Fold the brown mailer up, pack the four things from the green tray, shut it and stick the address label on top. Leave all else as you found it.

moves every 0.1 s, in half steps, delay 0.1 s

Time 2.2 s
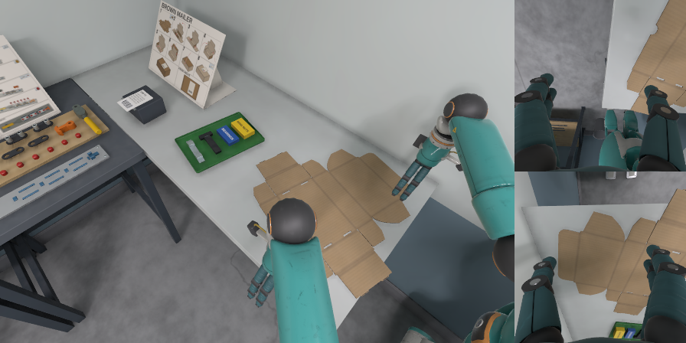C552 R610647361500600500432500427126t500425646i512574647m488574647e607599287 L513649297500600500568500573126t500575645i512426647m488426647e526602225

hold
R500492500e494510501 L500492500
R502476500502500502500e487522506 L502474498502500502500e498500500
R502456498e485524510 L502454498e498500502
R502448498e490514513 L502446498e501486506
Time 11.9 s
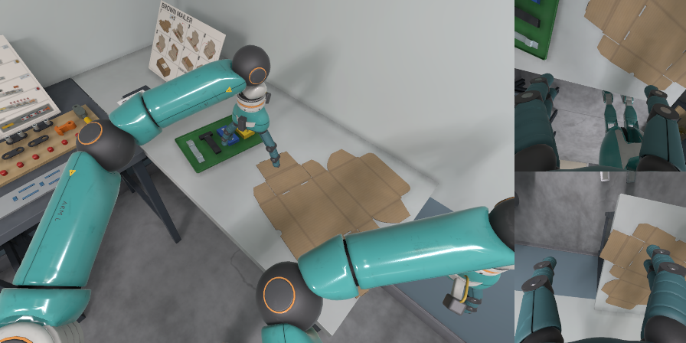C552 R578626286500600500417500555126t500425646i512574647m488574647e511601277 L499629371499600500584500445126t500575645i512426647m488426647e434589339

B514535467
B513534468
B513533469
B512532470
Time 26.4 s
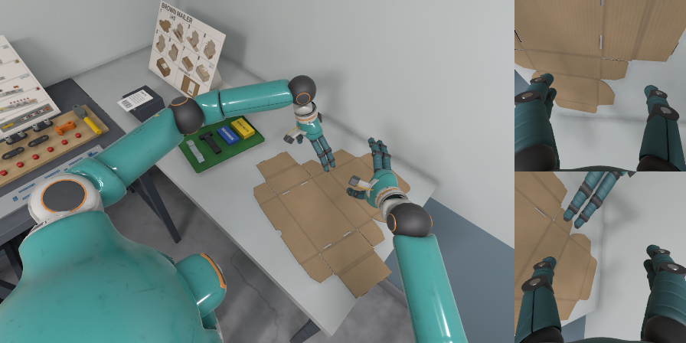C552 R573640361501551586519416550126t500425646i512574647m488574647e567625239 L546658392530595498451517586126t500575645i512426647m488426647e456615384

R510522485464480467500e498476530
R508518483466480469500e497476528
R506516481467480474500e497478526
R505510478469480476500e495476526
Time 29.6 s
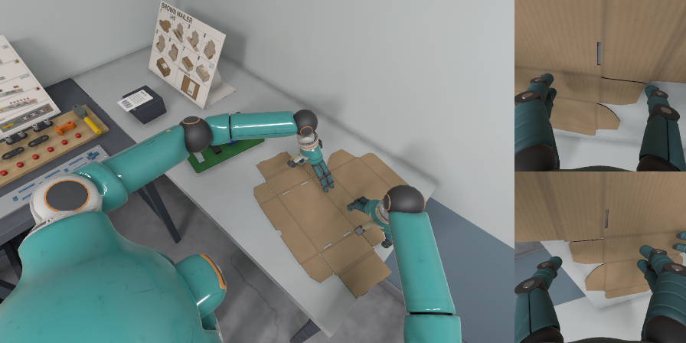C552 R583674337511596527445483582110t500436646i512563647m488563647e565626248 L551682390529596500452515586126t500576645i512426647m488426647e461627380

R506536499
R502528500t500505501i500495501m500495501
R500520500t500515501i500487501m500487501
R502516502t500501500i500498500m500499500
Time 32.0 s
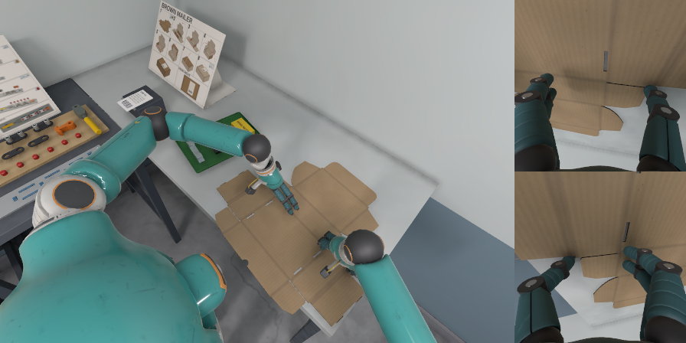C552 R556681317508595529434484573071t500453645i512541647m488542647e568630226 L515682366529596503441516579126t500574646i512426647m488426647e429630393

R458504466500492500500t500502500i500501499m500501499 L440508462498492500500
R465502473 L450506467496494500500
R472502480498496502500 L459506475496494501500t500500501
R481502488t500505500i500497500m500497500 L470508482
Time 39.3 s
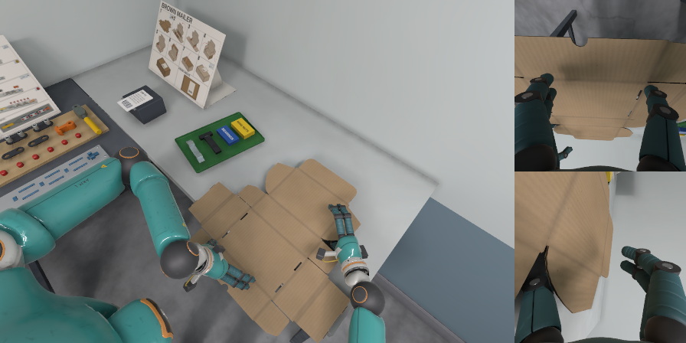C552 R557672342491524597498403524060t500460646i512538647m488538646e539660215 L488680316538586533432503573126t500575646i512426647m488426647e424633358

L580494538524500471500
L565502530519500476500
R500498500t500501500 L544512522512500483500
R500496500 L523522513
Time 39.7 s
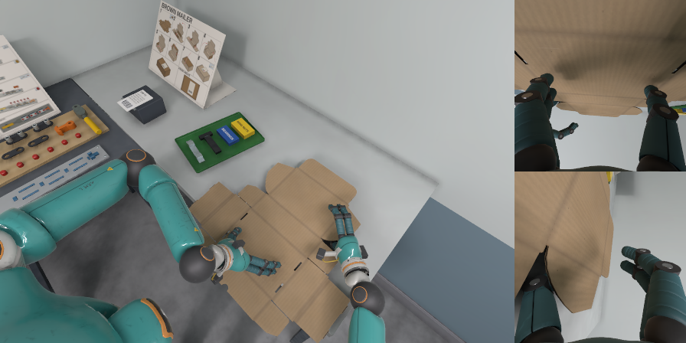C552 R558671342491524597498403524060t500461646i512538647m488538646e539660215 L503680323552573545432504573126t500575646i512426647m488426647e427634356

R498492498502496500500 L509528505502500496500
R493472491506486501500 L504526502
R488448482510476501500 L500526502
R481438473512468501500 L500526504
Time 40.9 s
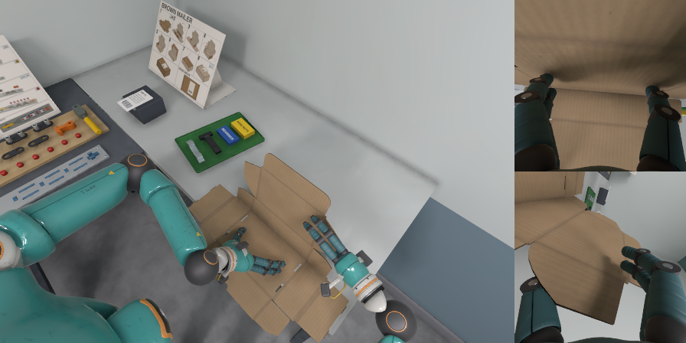C552 R534648320445510583453414479060t500461645i512538647m488538646e537663206 L504683324554571545432505573126t500577645i512426646m488426647e426637355

R440512450523484444500 Li500501501
R445518453523486446500 Lt500495502
R453524458520486450500t500502501e489508456
R460526463518488456500e491506461
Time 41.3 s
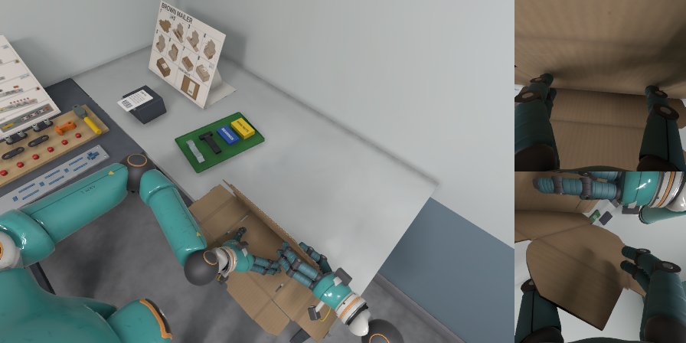C552 R522652309442520579427445460060t500461645i512538647m488538646e534666196 L504683324554571546432505573126t500576645i512425647m488426647e426637355

R466528467517488460500e486510466
R471530472517488464500e487510472 Li500502501
R477528477514488468500t500501500e489508476
R480526481509490475500 Lt500495502
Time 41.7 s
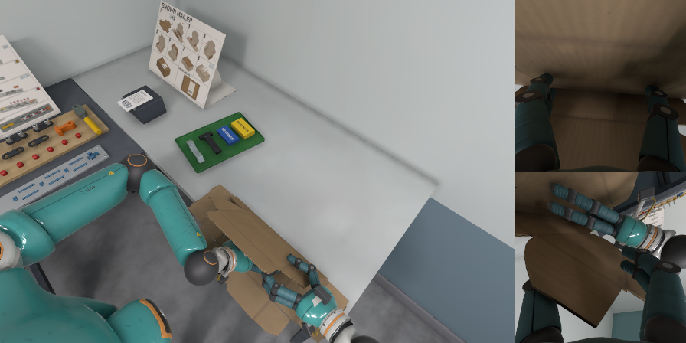C552 R515658302442527577419474448060t500461646i512538647m488538646e531668189 L504683324554571546432505573126t500576645i512425647m488426647e426637355

R486524484509492479500 Li500503501
R491518489506494485500
R498508498500496496500
R518488516491504521500 Lt500494502
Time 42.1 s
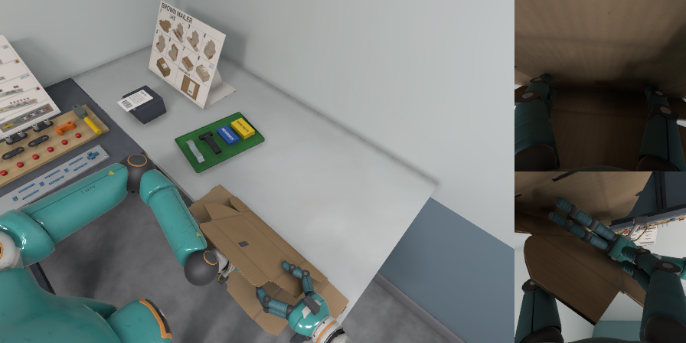C552 R512661299442530575419486443061t500460646i512538647m488538646e530669187 L504683324554571546432505573126t500576645i512425646m488426647e426637355

R538466537480514544500t500503499
R550452549475520557500 Li500504501
R556452551472520563500t500499500
R564462552472520565500t500499500
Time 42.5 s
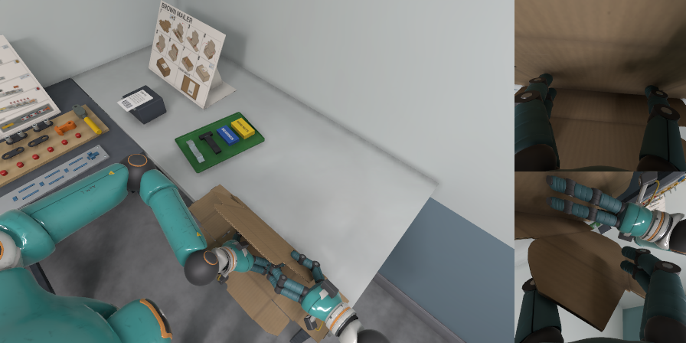C552 R522652309441520578427446459059t500462645i512538647m488538646e534666196 L504684324554571546432505573126t500576645i512425646m488426647e426637355

R570474549472520563500t500499500
R577486546472520561500t500499500 Li500505502
R583494543472522561500e518476534 Lt500493502
R591504532470524559500
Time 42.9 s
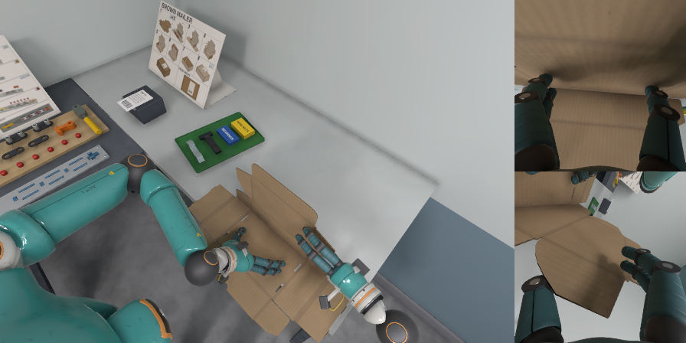C552 R538648319446511584457411484060t500461645i512538647m488538646e538662205 L504684324554571546432505573126t500576645i512425646m488426647e426637355

R597512516471526553500
R596518490477522541500 Lt500493503i500506503
R591516467484516528500
R573512461492510517500 Li500507503
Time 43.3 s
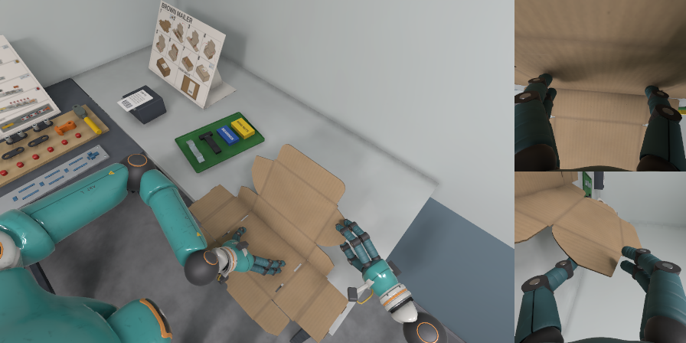C552 R559651318457510590488401506060t500461645i512538647m488538646e541658206 L504684324554571546432505573126t500576645i512425646m488426647e426637355

R552508468495506511500
R528504483 Lt500492503
hold
Li500507503
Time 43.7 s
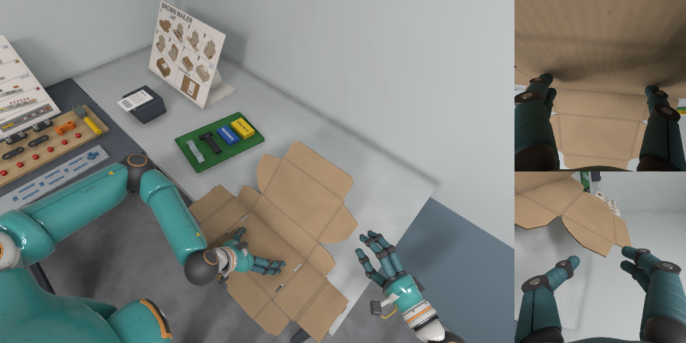C552 R566651313459510591493401508060t500461645i512538647m488538646e542656204 L504683324554571546432505573126t500576645i512425646m488426647e426637355

hold
Lt500492504
Li500508503
R504504502 Lt500491503
R504506502
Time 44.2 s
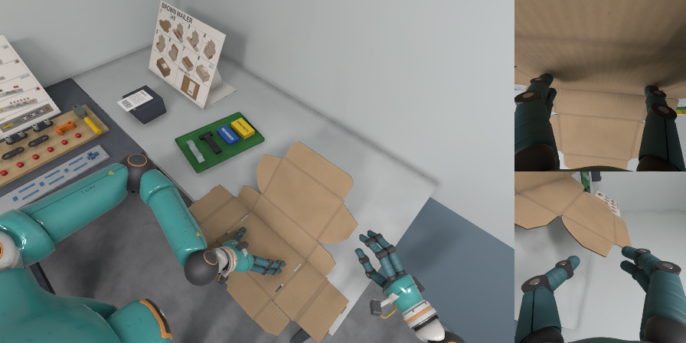C552 R566652313459510591493401508060t500461645i512538647m488538646e542656205 L504683324554571546432505573126t500576646i512425647m488426647e426637355

hold
hold
Li500509502
hold
R483506478e495508463 L502512502490500513500
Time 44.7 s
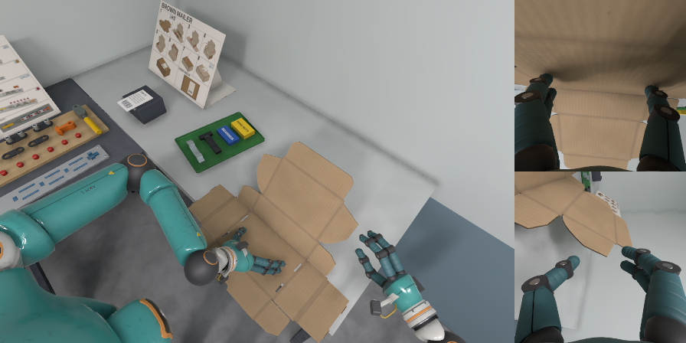C552 R566652313459510591493401508060t500461645i512538647m488538646e542657205 L504684324554571546432505573126t500576645i512425646m488426647e426637355

R448512435500502502500e477524406 L506494503478500528500i500509503
R423516404501502504500e460532372 L508486503466500542500
R414514397e447526372 L510484503458500549500t500497501
R412518396502502502500e437520377 L510490501451498554500t500505498i500497499
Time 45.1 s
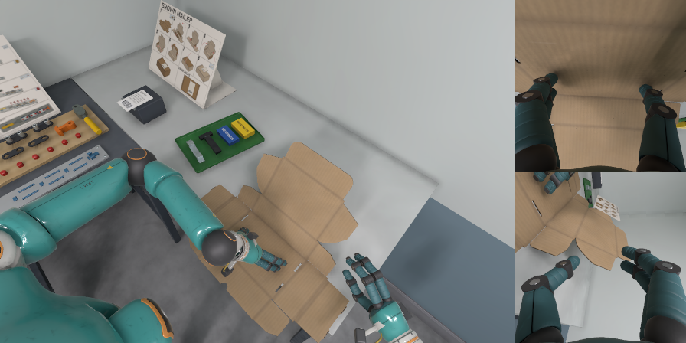C552 R552655295460509591494400508060t500461645i512538647m488538646e534662180 L505682325530592527430502572121t500568648i512433648m488426647e430630356

R414518399501502504500e428514384 L510494503451498554500t500507498i500494499
R417526407501500504500e424512400 L510498501453500553500i500494498
R423534420e422512418 L510498501456500549500t500503499i500496499
R428546432502498502500e421516436 L510502501460498543500
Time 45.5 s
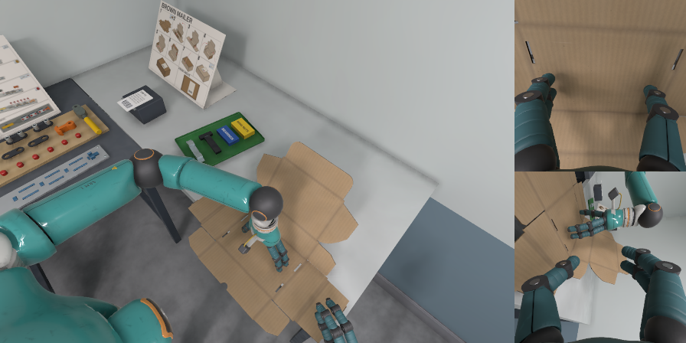C552 R534660275461508592496400507060t500461645i512538647m488538646e518664157 L507681324492599491429500571126t500575646i512427647m488426647e440627349

R430572449e417526453 L508512503472498531500
R434596467e421534474 L502524502483500520500
R444600497e439540500 L500524502493500509500
R450588526500500500500e461540521 L500524502
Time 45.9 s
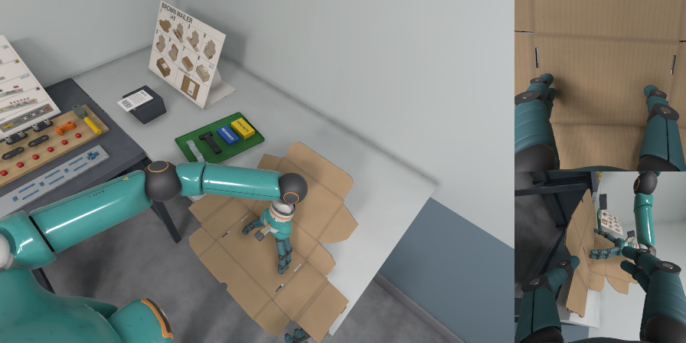C552 R519679267461507592497400506060t500461645i512538647m488538646e501671151 L507683324475594476429500571126t500575646i512426647m488426646e447628341

R443554553e482534530 L500520502
R435520568 L502520500
R433504570 L502518500
R439494565 Lm500503501
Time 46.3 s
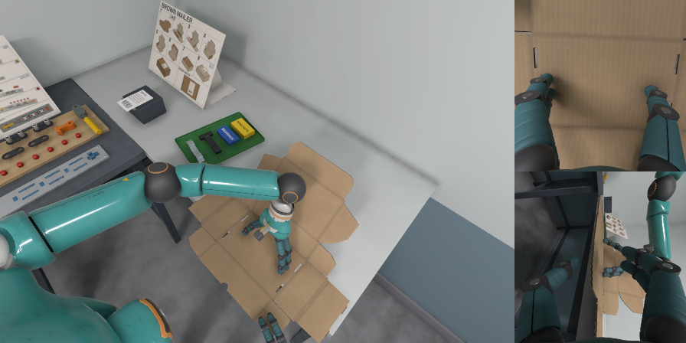C552 R505686281461507592497400506060t500461645i512538647m488538646e498678158 L507684324477594475429502571126t500576645i512426647m488425646e447628342

R460478545
R479464526498500500500
R492454513496498500500 Lm500503502
R501450508494498499500e561464500 Lt500498501
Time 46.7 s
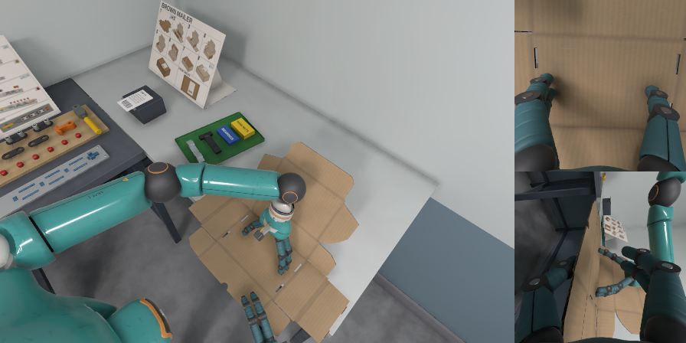C552 R498678288461508592497400507061t500460645i512538647m488538646e504677161 L507684324477594475429502571126t500576645i512426647m488425646e447628342

R509448511492498497500e566460504
R516448520494496497500t500505500e564466518
R525454527494498497500t500508500e563468528
R530462534492498497500t500509500e562470536 Lm500504502
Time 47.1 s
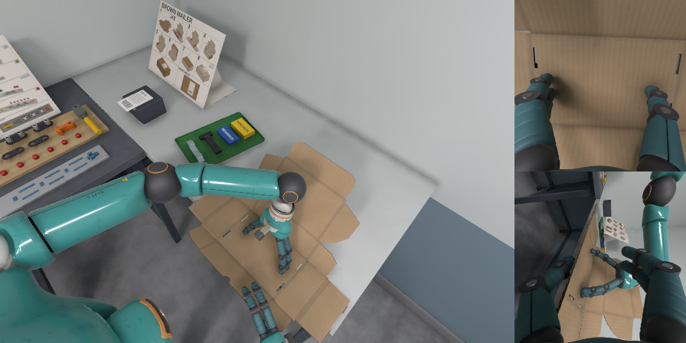C552 R501668291459514590494401513066t500455646i512538647m488538646e519669164 L508684324477594475429502571126t500576645i512426647m488425646e447628342

R533470540491496495500t500510499e557476545 Lt500498501
R537480543491494495500t500512499e550482553
R539490543493492495500t500512499e541486556
R539500541493490495500t500511499 Lt500498501m500505502
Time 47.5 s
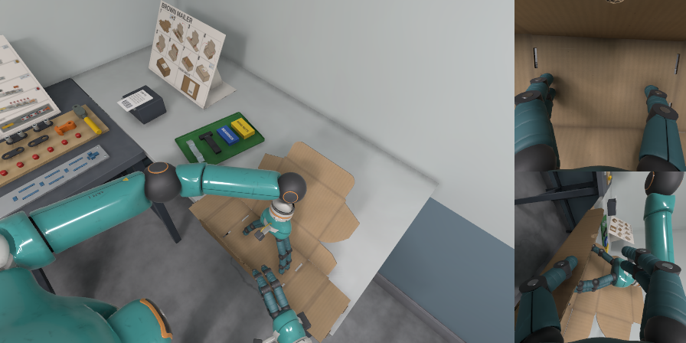C552 R507664299455523587491403521060t500461645i512538647m488538646e530664174 L508684324477594475429502570126t500575646i512426647m488424646e447628342

R536508537495490495500t500507500
R527514528497492496500
R516512516t500500501 Lt500498500m500506501
R506506501t500498500
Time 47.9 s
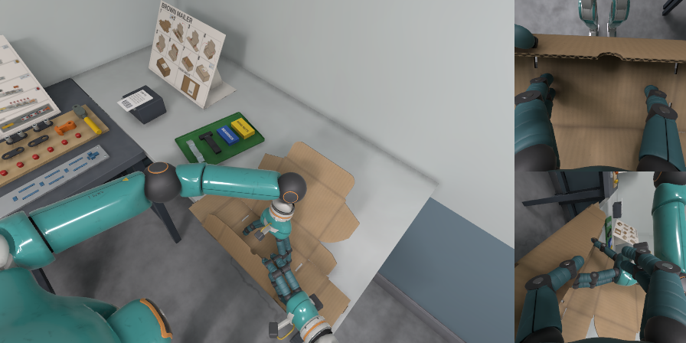C552 R512665304451527583487404523053t500468645i512538647m488538646e533664182 L508684324477594475429502570126t500576646i512426647m488425646e447628342

R487498472506508503500t500496501 Lm500507502
R473494444511514505500t500494501 Lt500497501
R479500427513514506500t500493501
R494512419513510506500t500494500 Lm500508503
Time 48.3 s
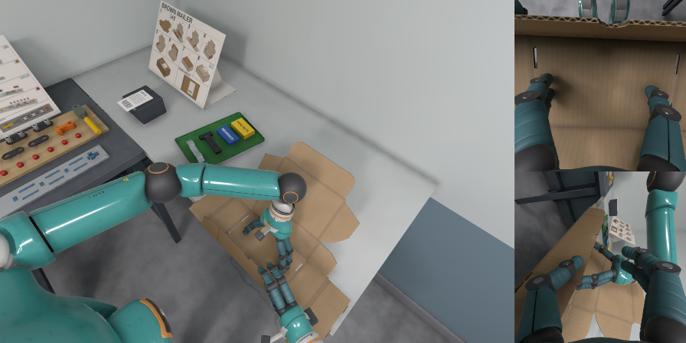C552 R508665294457520588492402518057t500464646i512538647m488538646e526665169 L508684324477594475429502571126t500576645i512426647m488424645e447628342

R516524421511506505500t500495500 Lm500508504
R531530431508502503500t500498500 Lt500496502m500509504
R535528450506500503500
R530520469t500501500
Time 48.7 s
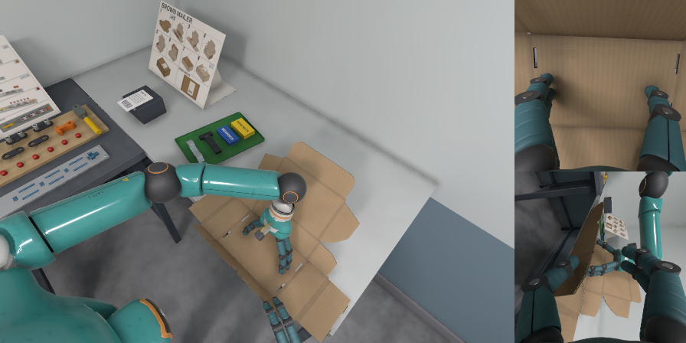C552 R513670279459513590495401512061t500460646i512538647m488538646e511669156 L508684324477594475429502570126t500576645i512426647m488424646e447628342

R518512486 Lm500510504
R504504497500500500500
hold
Lt500496502
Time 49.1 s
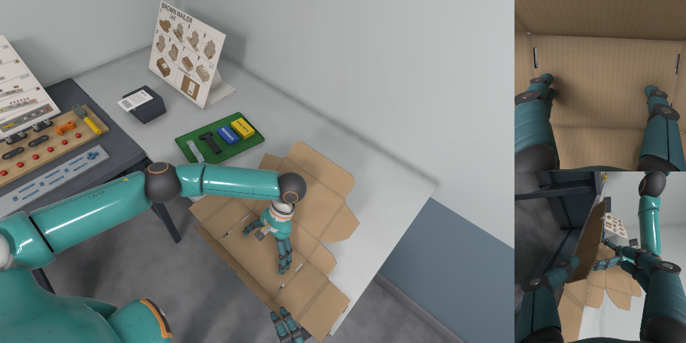C552 R515671277459512590495401511060t500461646i512538647m488538646e510669155 L508684324477594475429502570126t500576645i512426647m488425646e447628342

Lm500511504
hold
hold
Lt500495502m500511504
Lm500512504
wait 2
R503496506487482492500 L485504506515500492500t500495501
R503492510472464482500e604438535 L474490513527498479500m500512504
R505492511472464482500 L465486520534498470500m500511503
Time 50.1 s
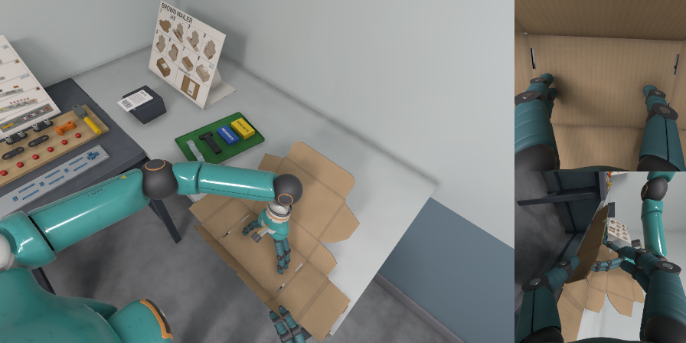C552 R515671278449524582486403520060t500461646i512538647m488538646e521663159 L505683326485598484429501570125t500571647i512426647m488432649e441628348

R503496504481476490500 L463494522537498462500t500503499m500501500
R500498500491488495500 L470508514528498469500t500504499m500492498
R500500500 L483522506514500484500m500490497
R509498509 L496524501
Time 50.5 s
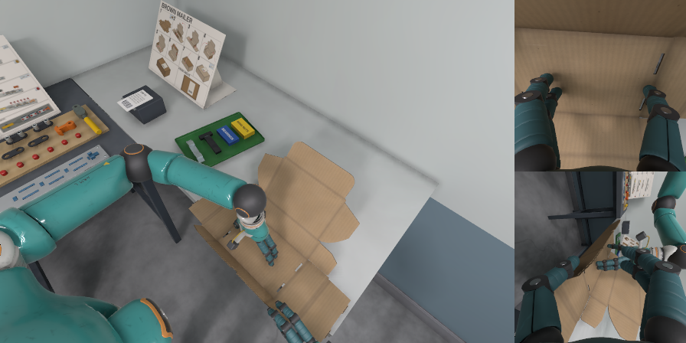C552 R515670278441534573478406527060t500461646i512538647m488538646e529658163 L500684329507600505429502570126t500574646i512426647m488430648e428629357

R522490521 L500518500t500501500
R524486535 L500518502
R522488551
R507494559
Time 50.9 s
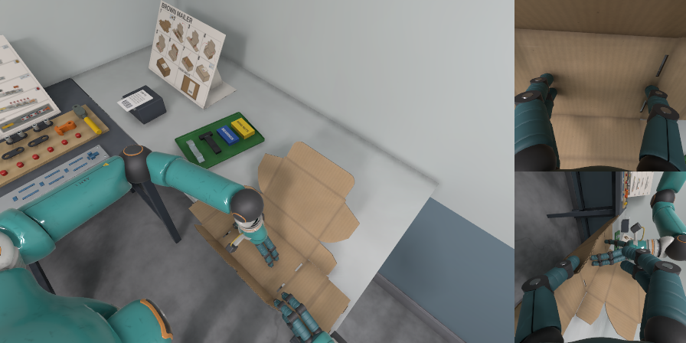C552 R520667285441534573479406527060t500461646i512538647m488538646e533658171 L500684329507600506429501570126t500576645i512426647m488426647e429630356

R487502559
R467508552
R456510549 L498518504
R452510544 Lt500498501
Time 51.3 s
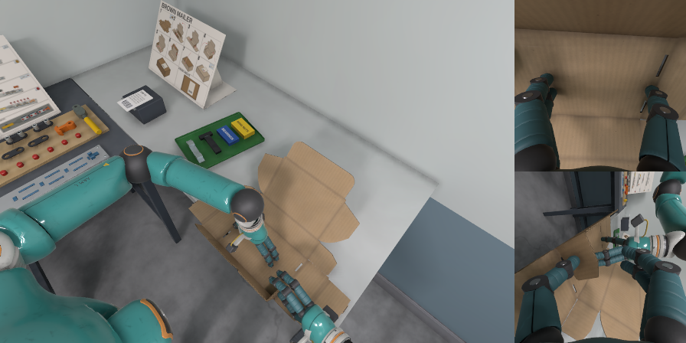C552 R514668297441534573478406527060t500461646i512538647m488538646e535661181 L500684329507600506429501570126t500576645i512426647m488426647e429630356

R455508539e502506529
R477502519
R513494494 Lt500498500i500501500
R549490464
